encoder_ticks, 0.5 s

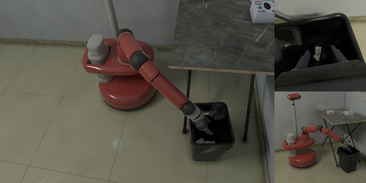R joints 64 68 35 68 -7 27 118, 634 -458 321, 58 2 -81, 17 -98 10, 70. Torso joints 124. Camera 496 -1104 1487, -22 57 -79, 97 21 -12
2778,2824,2450,2816,1970,2355,3392,70,124

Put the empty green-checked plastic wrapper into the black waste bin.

2856,2716,2517,2888,1967,2394,3409,70,125
